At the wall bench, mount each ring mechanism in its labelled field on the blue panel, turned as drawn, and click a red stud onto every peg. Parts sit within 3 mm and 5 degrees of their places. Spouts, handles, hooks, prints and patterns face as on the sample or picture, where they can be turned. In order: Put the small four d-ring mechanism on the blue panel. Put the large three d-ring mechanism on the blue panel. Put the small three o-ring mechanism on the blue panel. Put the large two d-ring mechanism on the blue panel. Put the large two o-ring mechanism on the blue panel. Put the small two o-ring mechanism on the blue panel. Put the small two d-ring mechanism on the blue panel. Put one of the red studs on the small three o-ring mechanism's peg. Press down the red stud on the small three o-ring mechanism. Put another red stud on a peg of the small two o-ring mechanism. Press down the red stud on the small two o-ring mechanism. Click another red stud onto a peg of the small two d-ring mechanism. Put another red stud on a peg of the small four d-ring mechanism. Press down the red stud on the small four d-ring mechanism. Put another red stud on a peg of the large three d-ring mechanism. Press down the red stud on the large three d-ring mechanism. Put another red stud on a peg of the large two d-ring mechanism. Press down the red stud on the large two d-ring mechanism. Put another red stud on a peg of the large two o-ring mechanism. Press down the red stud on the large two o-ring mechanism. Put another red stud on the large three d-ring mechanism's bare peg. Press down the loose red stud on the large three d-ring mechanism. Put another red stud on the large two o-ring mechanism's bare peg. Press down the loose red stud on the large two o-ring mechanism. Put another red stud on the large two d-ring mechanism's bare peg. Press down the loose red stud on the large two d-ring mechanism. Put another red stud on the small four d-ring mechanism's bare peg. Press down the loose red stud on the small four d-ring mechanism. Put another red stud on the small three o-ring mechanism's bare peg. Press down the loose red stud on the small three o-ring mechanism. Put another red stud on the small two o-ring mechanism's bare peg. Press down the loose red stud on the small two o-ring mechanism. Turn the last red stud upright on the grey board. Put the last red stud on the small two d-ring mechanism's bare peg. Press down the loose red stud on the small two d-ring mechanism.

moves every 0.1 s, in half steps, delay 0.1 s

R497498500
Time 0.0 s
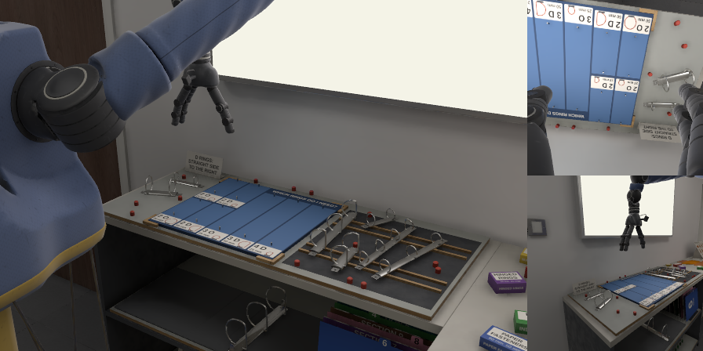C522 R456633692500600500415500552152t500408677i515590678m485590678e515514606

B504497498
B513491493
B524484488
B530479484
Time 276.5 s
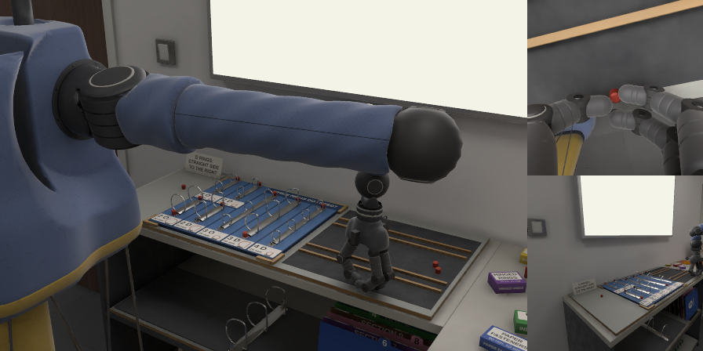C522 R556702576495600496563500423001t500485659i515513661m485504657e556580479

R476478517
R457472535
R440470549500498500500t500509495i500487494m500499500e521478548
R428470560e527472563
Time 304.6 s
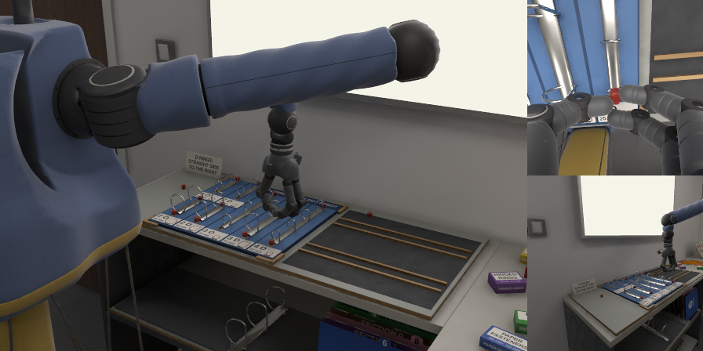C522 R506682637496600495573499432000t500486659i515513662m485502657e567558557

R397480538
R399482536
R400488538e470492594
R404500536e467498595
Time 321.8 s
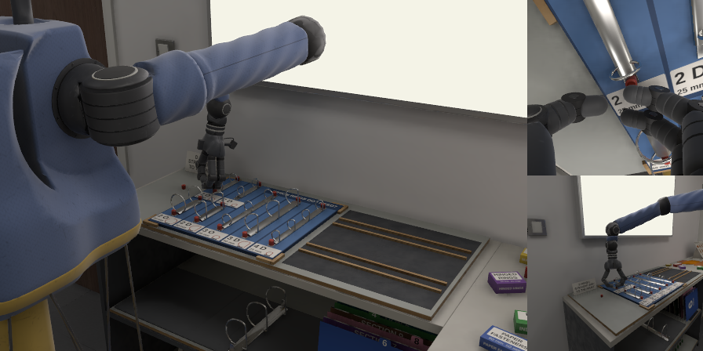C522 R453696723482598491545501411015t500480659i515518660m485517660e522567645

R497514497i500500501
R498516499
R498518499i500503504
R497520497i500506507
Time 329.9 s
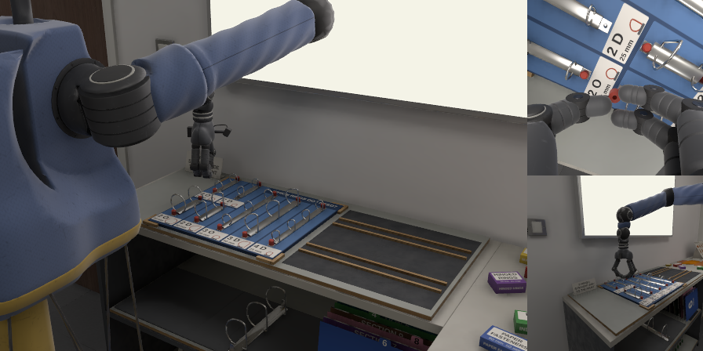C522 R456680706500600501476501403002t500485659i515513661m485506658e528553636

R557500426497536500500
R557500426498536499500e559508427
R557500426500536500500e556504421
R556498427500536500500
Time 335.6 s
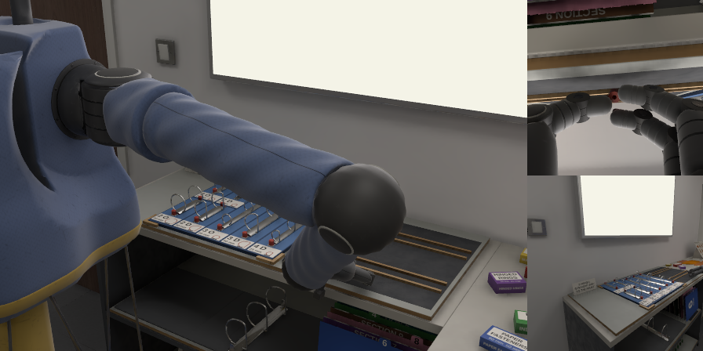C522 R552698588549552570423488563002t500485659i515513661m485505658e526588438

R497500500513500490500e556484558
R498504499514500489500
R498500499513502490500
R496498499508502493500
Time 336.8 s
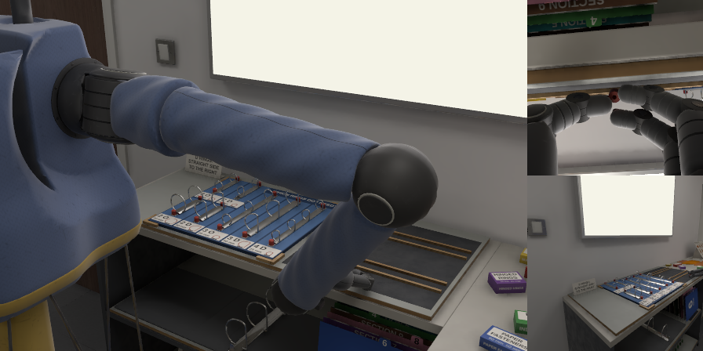C522 R552699588552540575422487561002t500485659i515513661m485505658e541586455

R497496500
hold
hold
R497498500
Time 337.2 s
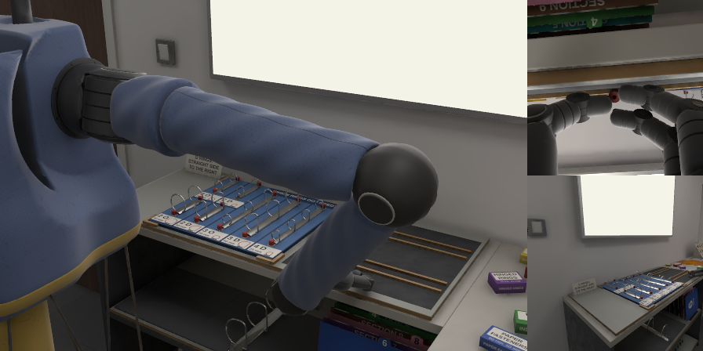C522 R552699588553540575422487562002t500485659i515513661m485505658e541586455

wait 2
Ri500493496
Rt500502499i500497499
Rt500499500i500500501
Rt500498500i500502500m500502500
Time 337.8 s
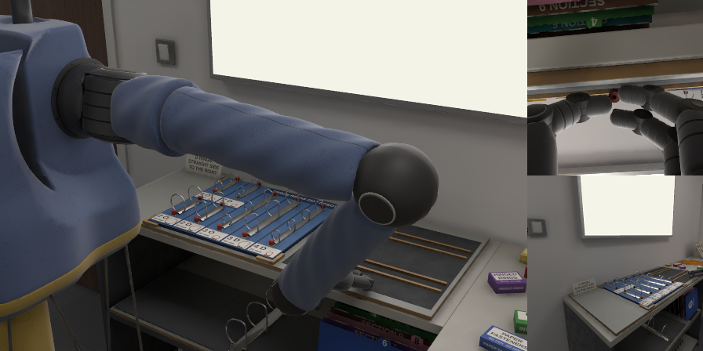C522 R552699588553540575422487562002t500485660i515513661m485505658e541586455

Rt500497500i500503500m500503500
Rt500496500i500505500m500505500
Rt500492500i500509500m500513501
Rt500495499i500510499m500512501
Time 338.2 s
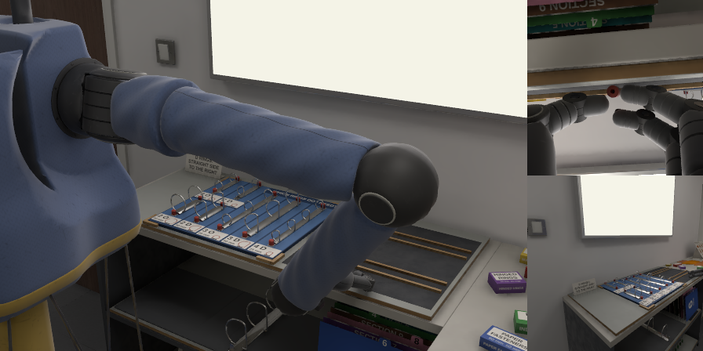C522 R552699588553540575422487562010t500480660i515516661m485509658e541586455

Ri500505499m500509501
Rt500500499i500501500m500505501
Ri500499500
hold
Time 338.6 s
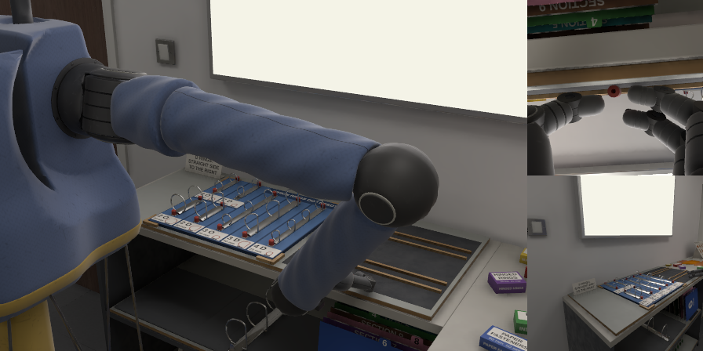C522 R552699588553540575422487562023t500476658i515522660m485521660e541586455

Ri500499500
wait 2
R497494497
R497492497
R495488496e493492489
R495482496e490488484
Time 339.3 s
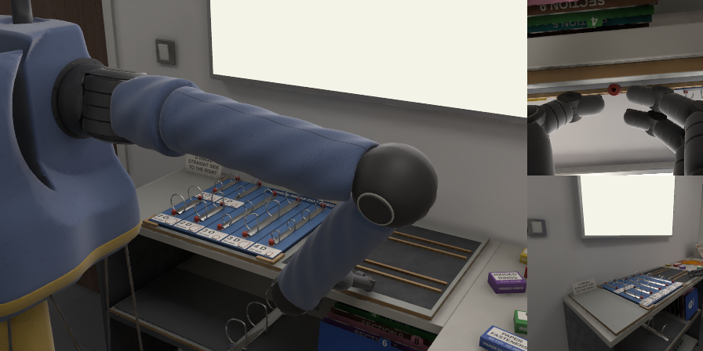C522 R552699587553540575422487562023t500476658i515522660m485521660e540586454

R494476495e485482477
R492470494e477482471
R496474499493500505500e465476457
R502486507483500512500
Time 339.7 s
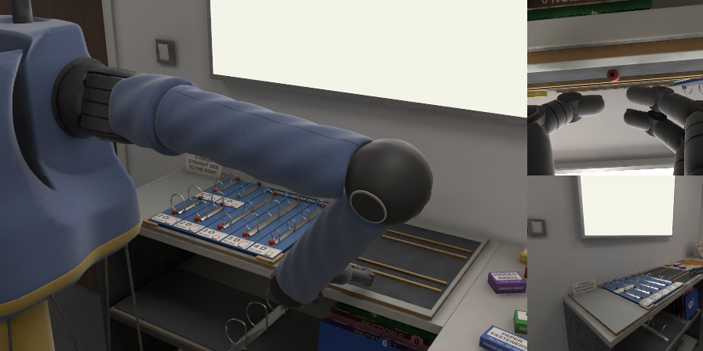C522 R551694586552541574422487562023t500476658i515522660m485521660e537583450

R504494511475498518500
R504492511474498520500
R502492504472498519500
R500492503472498519500
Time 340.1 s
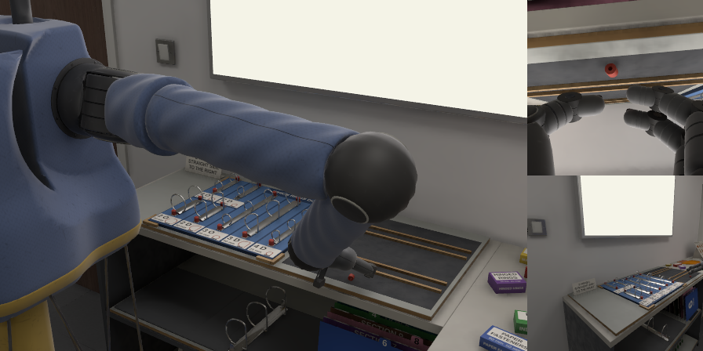C522 R552693588546560566424489564023t500476658i515522660m485521660e530578442

R499490502474500520500
R499490502474500520500
R500492503472500519500
R502492504472500519500
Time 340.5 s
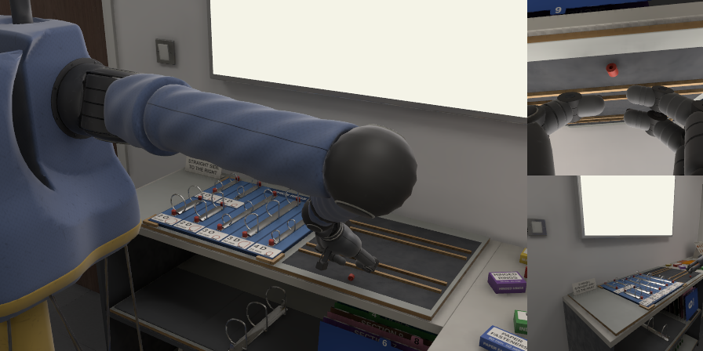C522 R552692588537576553425491565023t500476658i515522660m485521660e530576442

R501492506470500522500
R499492504466500524500
R501492506463500524500
R499492507459500529500
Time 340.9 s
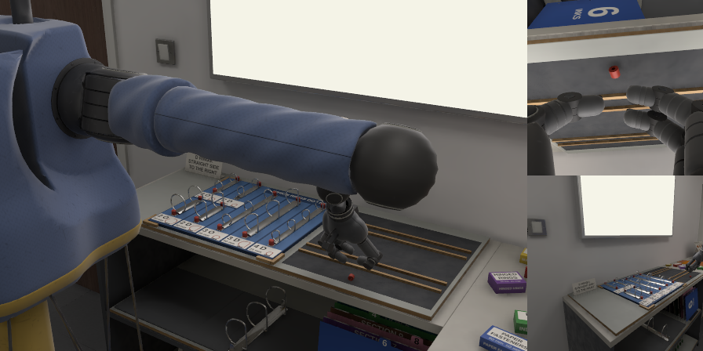C522 R553691588524591535426494567023t500476658i515522660m485521660e539578453

R499492507455500530500
R499492507455500530500
R497484507463500524500
R493474505480498512500
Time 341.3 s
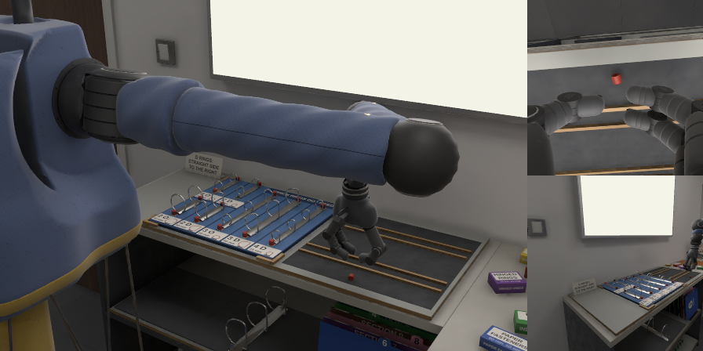C522 R553690588503600507427498568023t500476658i515522660m485521660e554583475

R493470502492496504500e512492523
R494472501497494500500e505488509
R496474502497494500500e503486503
R496478502499494502500e502486501
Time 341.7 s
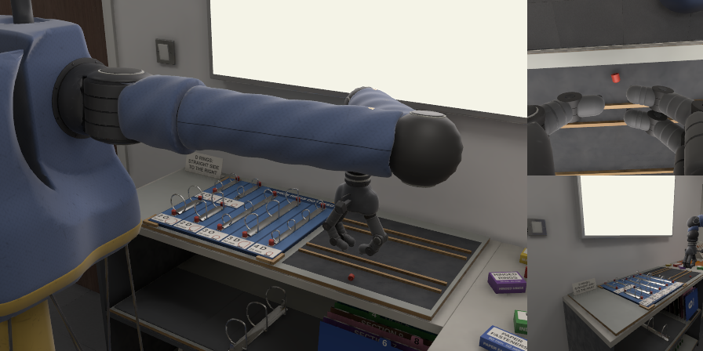C522 R553684589501600501425500566023t500476658i515522660m485521660e557582482

R497478503500494500500
R497480500500494500500
R496488499
hold
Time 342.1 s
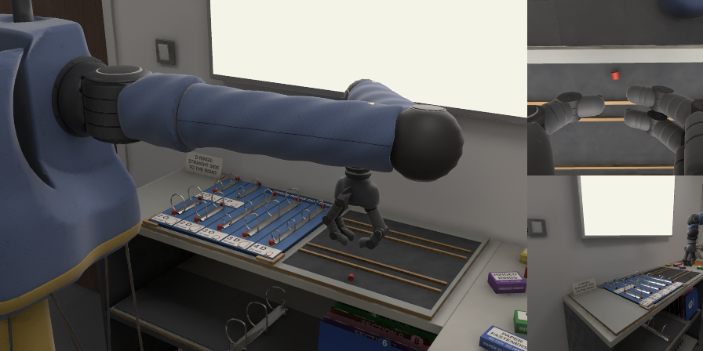C522 R553680589500600501422500563023t500476658i515522660m485521660e558580483

R497496500
hold
R497498500t500502500i500499500m500499500
R496518499500496500500
R496540499500492500500i500499500
R496558499500490500500i500499500m500499500
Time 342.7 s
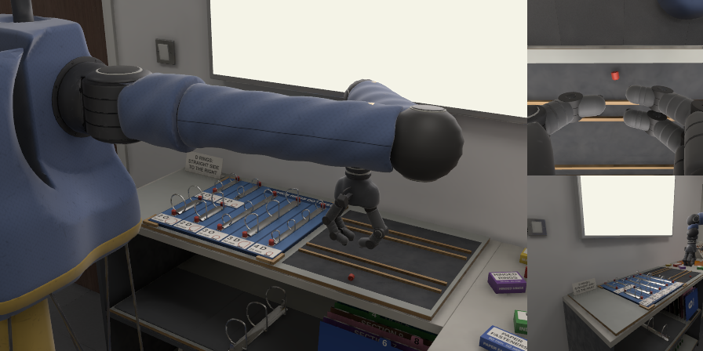C522 R553682589500600500421500562021t500478658i515521660m485521660e558581483

R496564499501488498500
R494552501501490498500
R496534499501494498500
R497516500
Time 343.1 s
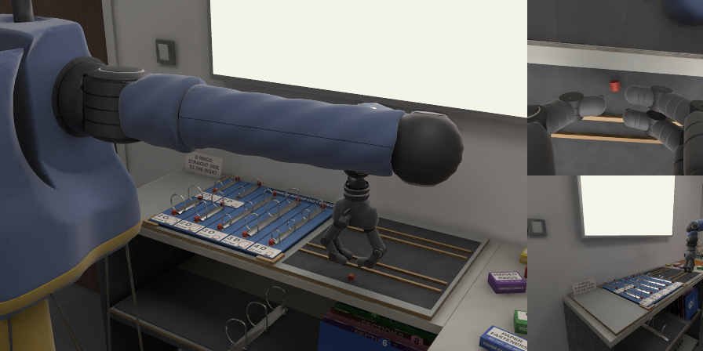C522 R552695589500600500417500555019t500478659i515520660m485520660e559583485

hold
hold
hold
hold
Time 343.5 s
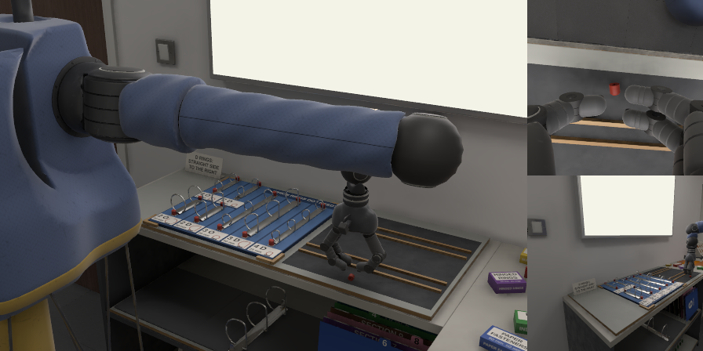C522 R552697589500600501416500554019t500478659i515520660m485520660e559584485

R498506499500498500500
R497514497500496500500
R496516499
R497514500
